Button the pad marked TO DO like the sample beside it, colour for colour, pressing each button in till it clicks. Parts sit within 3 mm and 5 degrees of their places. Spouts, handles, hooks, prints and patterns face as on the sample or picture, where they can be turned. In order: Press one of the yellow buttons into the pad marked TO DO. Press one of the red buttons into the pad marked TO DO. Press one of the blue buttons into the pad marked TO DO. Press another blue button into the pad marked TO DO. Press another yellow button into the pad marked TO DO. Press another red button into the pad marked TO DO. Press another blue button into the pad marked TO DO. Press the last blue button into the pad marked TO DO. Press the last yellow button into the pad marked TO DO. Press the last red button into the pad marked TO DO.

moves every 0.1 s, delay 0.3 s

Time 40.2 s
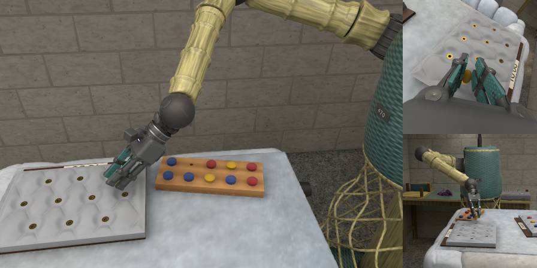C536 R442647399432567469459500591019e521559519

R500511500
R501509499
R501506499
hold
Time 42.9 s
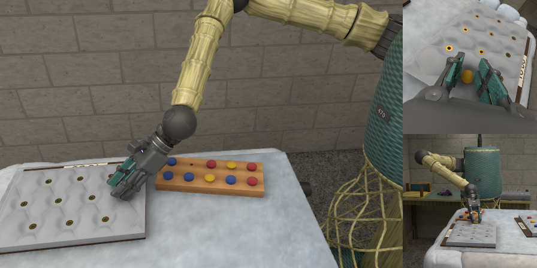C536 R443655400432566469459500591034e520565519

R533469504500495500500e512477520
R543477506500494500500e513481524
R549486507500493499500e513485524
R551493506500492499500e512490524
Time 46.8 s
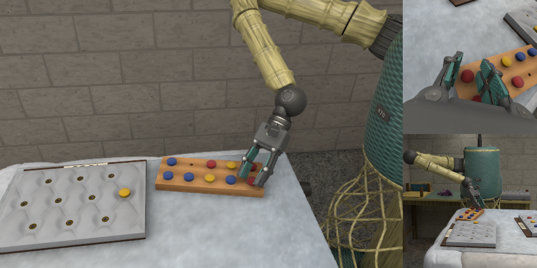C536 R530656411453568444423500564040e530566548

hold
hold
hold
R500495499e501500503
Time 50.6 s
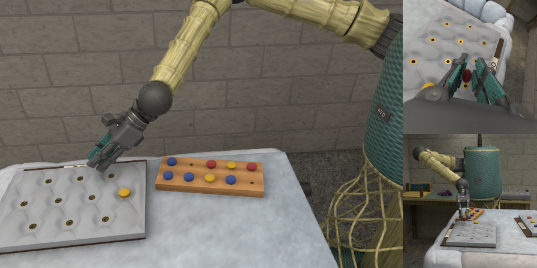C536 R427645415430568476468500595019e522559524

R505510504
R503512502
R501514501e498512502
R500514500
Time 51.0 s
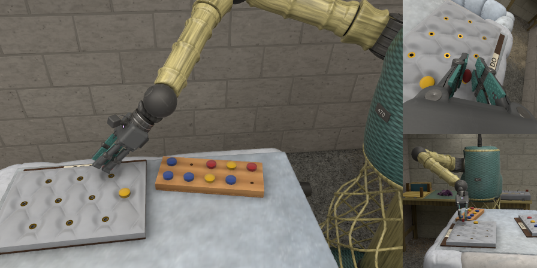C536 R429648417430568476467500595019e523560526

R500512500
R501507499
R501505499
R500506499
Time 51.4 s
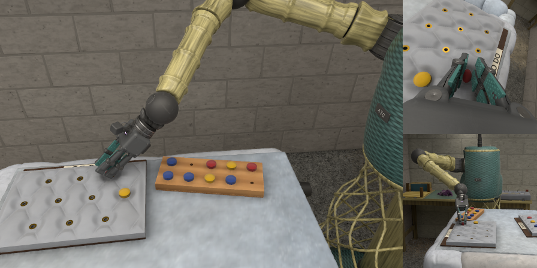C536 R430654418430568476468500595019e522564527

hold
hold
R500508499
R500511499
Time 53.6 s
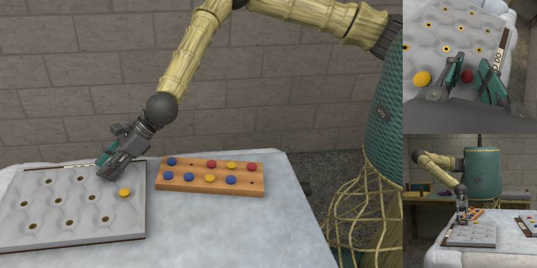C536 R430654418431568476467501595034e522564527

R534477498500498501500e510484516
R544486497500497502500e510489518
R549493496499497502500e508495517
R551501496499497501500e506500516
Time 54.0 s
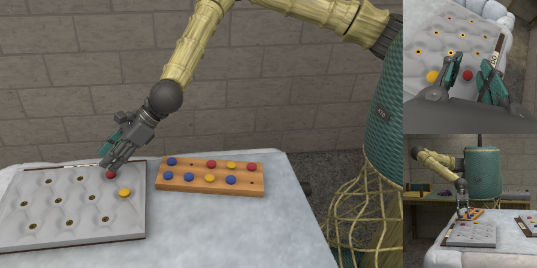C536 R435644418431568475466501594040e525557530

R549505496499497501500e504504512
R542509497500498501500e502507509
R533511498500498501500
R522509498
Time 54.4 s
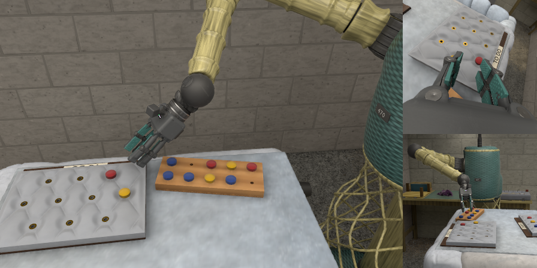C536 R453640417430566472463500593040e528554538

R513506498
R506503499
hold
hold
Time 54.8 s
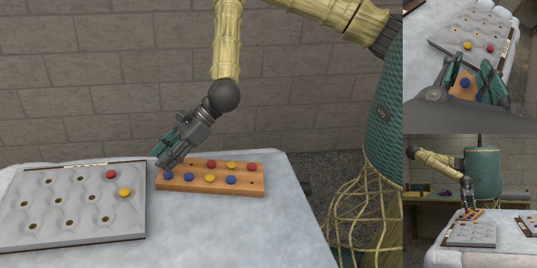C536 R470644416430564469460500592040e529557541

R499507502
R498514503
R498518503e497514502
R498518503e497515502
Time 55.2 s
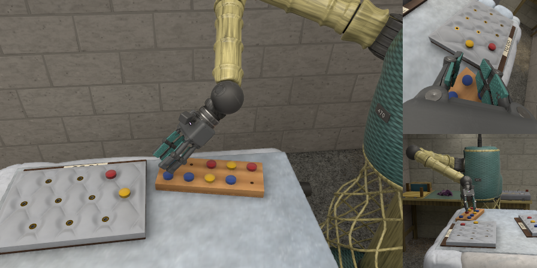C536 R472645416430564469460500592040e529557541

R499516502e497512501
R500511501e498508500
R501507500e499505500
R501503499e499504499
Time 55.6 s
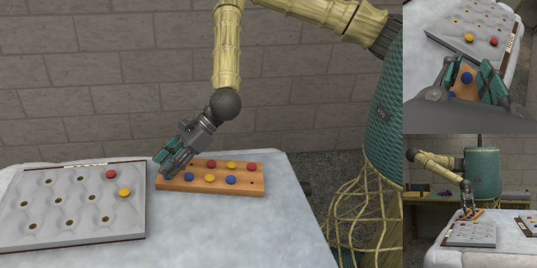C536 R471652417430564469460500592040e528562541

R500500499
hold
R500500500500500499460
hold
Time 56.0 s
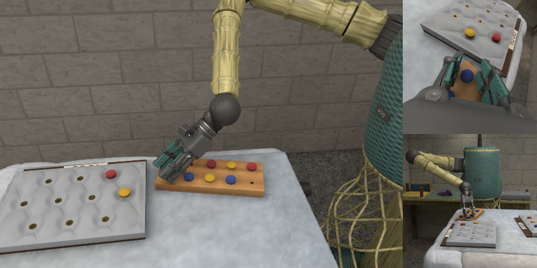C536 R471656417430564469460500592040e527565541

hold
hold
hold
hold
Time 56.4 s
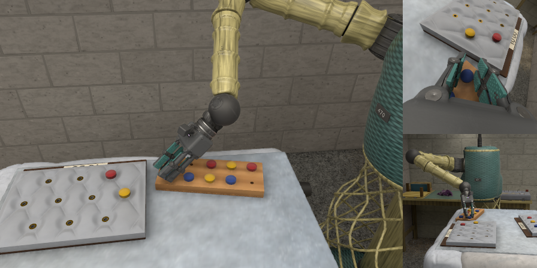C536 R471656417430565469460501592030e527565541

R500495499
R500489499
R497479496
R493473492e503481496
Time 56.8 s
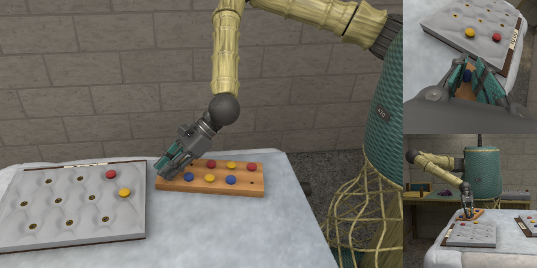C536 R471656417431565469460501592019e527565541

R485471483501499500500e499484487
R477475474501498501500e495485477
R470483466500498501500e491489468
R466491462499498500500e489496464
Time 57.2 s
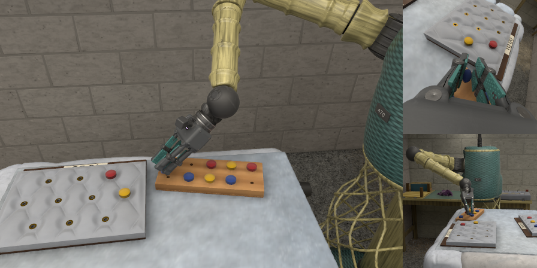C536 R469647416431565469460501592019e528558540

R465497462500498500500e488501461
R465501462500497501500e488505460
R466505462e488510460
R467508464500498501500e489514461
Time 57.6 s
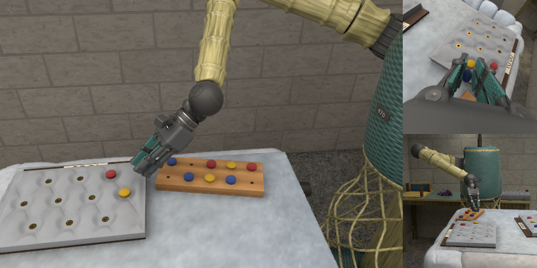C536 R459640404431565468457500591019e525554527

R472510469500498501500e491514466
R478510476e493514473
R485508484
R492506491
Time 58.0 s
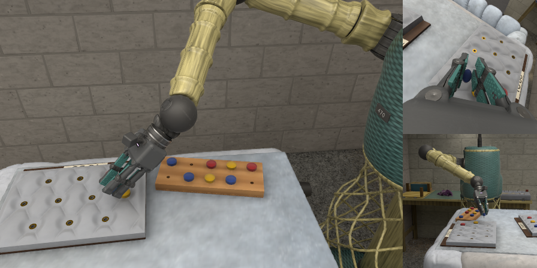C536 R442641386432565465454499589019e520557509

R496503496
R500501499500499500500
hold
hold
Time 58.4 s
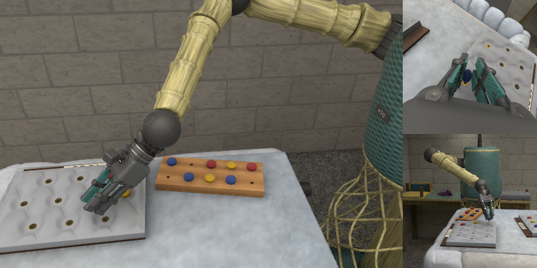C536 R434645378432564465453499588019e518561499

R501502502
R501505504499500499500
R502509505
R502511504
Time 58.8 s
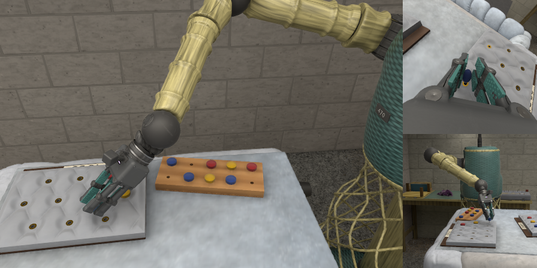C536 R434645377432564464453499588019e518561499

R502514502
R501515501e498511502
R501514500e498511501
R500511500e498509499
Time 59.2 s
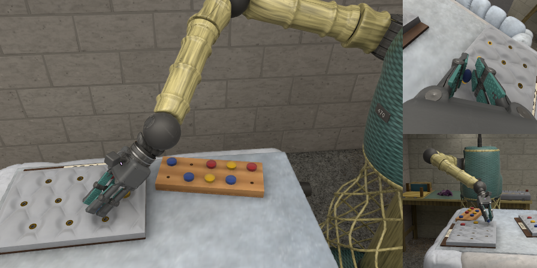C536 R435648379433565463453501588019e517563501

R500508500e499506500
R500505500e499505499
R500504499
hold
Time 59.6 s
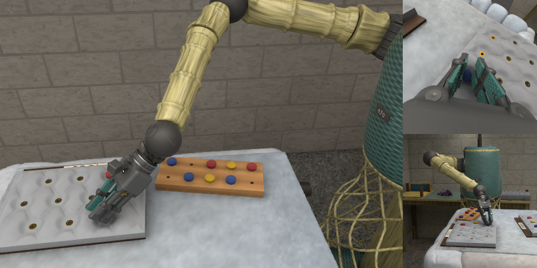C536 R435654379433565463453501588019e516567501

hold
R500507499
R500511499
hold
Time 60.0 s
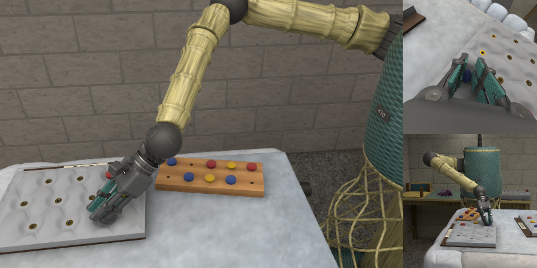C536 R435655380433564463453500588019e516568501

hold
R499505499
R499499499
R499498499
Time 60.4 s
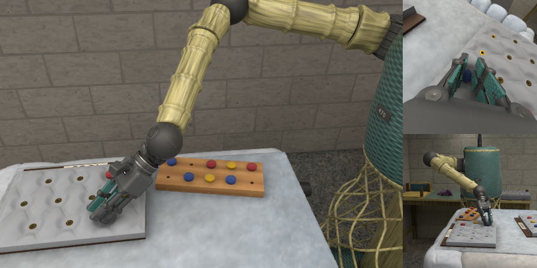C536 R435655380432564463453500588019e516569501

hold
hold
R500499499
R500500499500500500515
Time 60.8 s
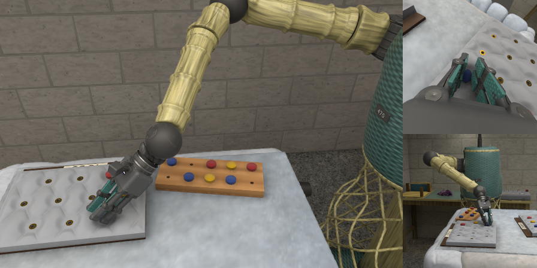C536 R435655380433565464452500588019e517567501

hold
hold
R500501499
hold
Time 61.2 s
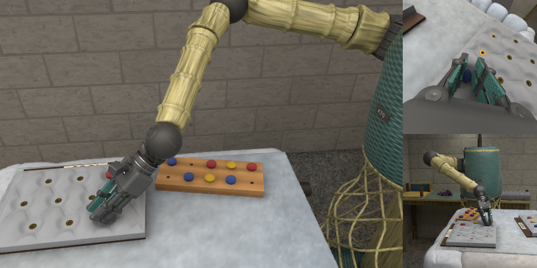C536 R435655380433565464452500588022e516567501

R500497499e500501502
R500491500e501496503
R502480504500501500500e503488507
R506472508500501500506
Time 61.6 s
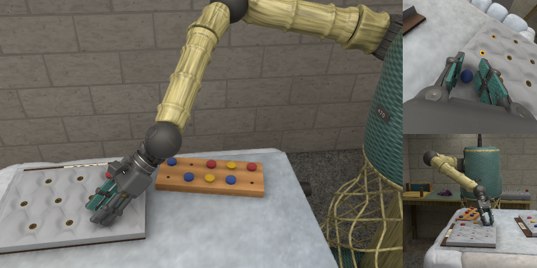C536 R435655380433565464452500588034e516567500

R513469518500501500500
R520473527500502500500e510477531
R525481535500503500500e511484538
R528489540500504500500e512488541
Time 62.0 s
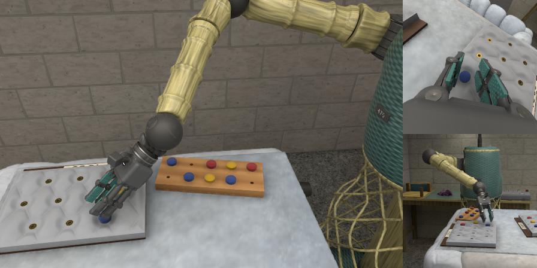C536 R436647381433565464453500588040e518562503

R530495542500505500500e512492541
R530499542500505500500e513495540
R530502542501504500500e514497540
R530504542501504499500e514500538
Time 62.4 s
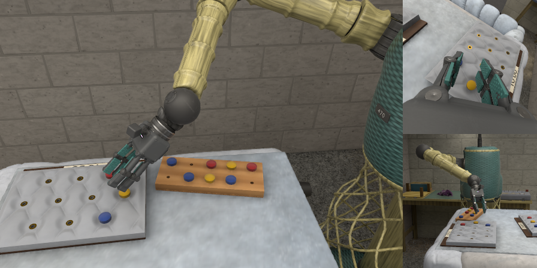C536 R447639396431564467457501590040e522555519

R530507541500504499500e514503536
R528512539500504500500e514506535
R524513533501503500500e512507529
R519512526
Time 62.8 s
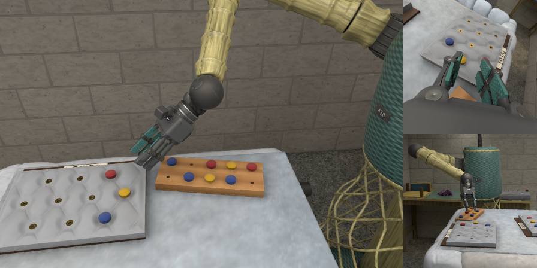C536 R460639414429564471463500593040e528553537

R513509517500501500500
R508506510500501500500
hold
hold
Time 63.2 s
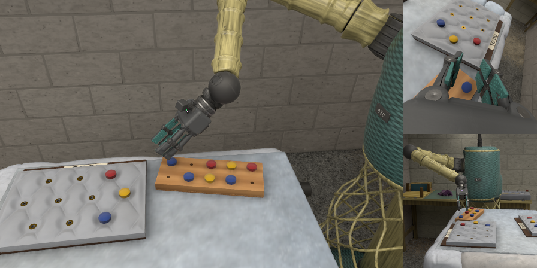C536 R470643428428564474467500594040e534556550

R500500500
hold
R500501500
R500506500
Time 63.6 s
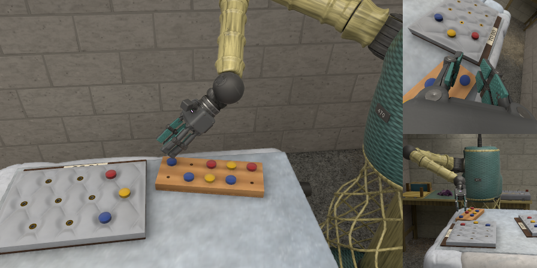C536 R472645432428564475467500595040e535557553

R501513500
R501517501e496513499
R501518501e496514499
R500515500e496512498
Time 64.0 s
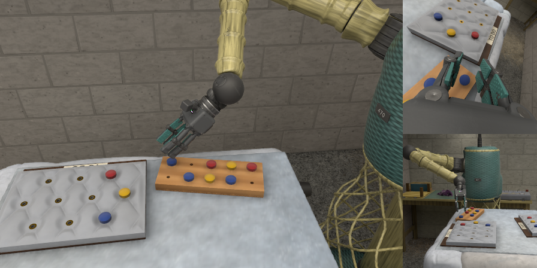C536 R473646432428564475467500595040e535558553

R501511500e497509498
R501506499e498505498
R501503500500500499500e500502500
R500501500
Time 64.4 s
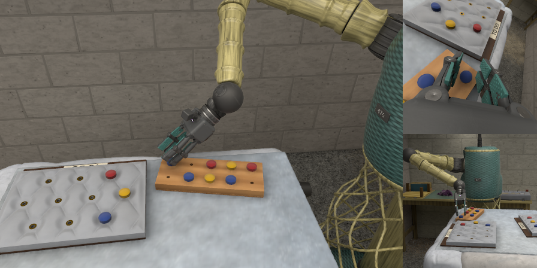C536 R473653432428564475468500595040e533563552

hold
hold
R500500499500500500460
hold
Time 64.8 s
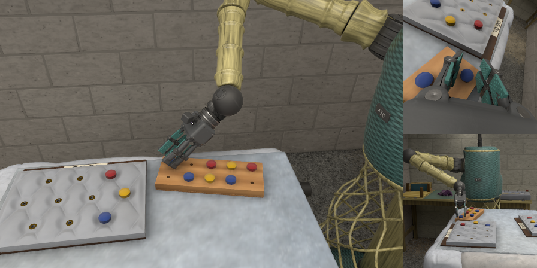C536 R473656432428565475468500595040e533564552

hold
hold
hold
hold
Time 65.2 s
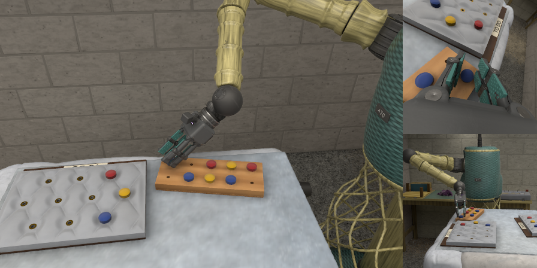C536 R473656432428565475468500595029e532564552

R500495500
R500489499
R497479497
R492472494e503482496
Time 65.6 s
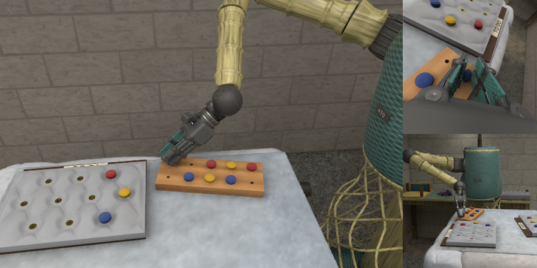C536 R473656432428565475468500595019e532564552

R482470487e499483488
R472473480500499500500e495483480
R464481474e490488473
R460489471500498501500e487495469
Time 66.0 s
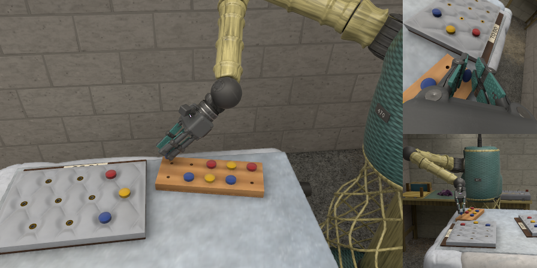C536 R471647431428565475468500595019e534558552

R458495470500498501500e485500465
R458498470500498501500e485504465
R458501470500498501500e485506464
R458504470500498501500e486508463
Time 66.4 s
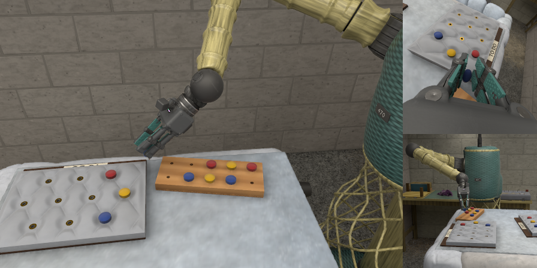C536 R456639421429565474466500594019e530553540

R458507471e486512462
R460511473500499501500e487516464
R466511477500499501500e489516468
R474512482500499500500e492514474
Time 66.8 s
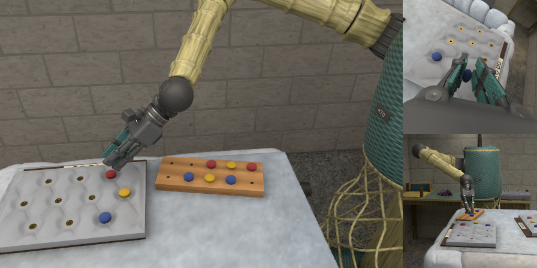C536 R437639407429565472463500593019e524554524

R483508488
R490506493
R496503497
hold
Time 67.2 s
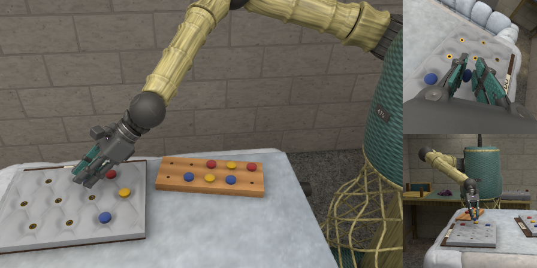C536 R422643397430565471462500592019e519560509

R500500500
hold
R501500500
R503502502
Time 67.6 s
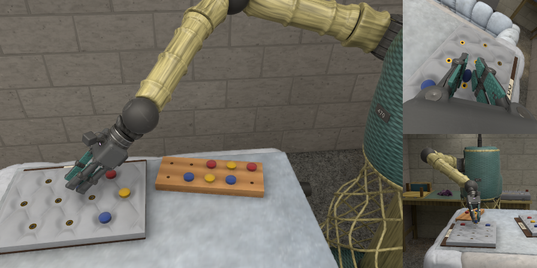C536 R419645395429565471462500592019e518562506

R505504504499500501500
R506508505
R506511505
R504514502e498510503
R502515501e498511502
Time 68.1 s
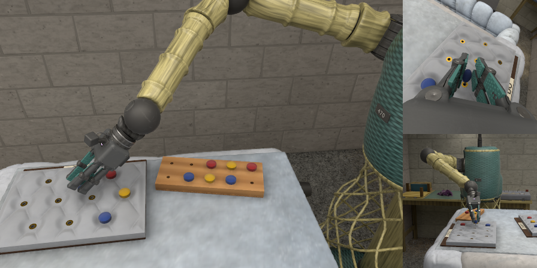C536 R420646396429564471462500592019e518562507

R500513500e498510500
R500510500e499507500
R500509500e499505499
R500507500e499504499
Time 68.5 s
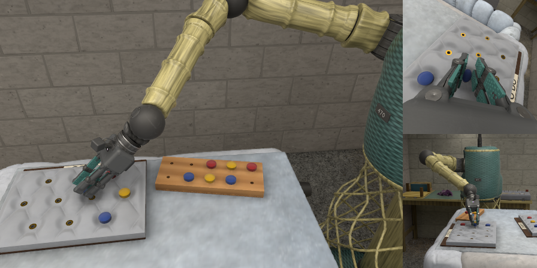C536 R422651397429564471462500592019e518566509

Re499503499
hold
hold
R499507499
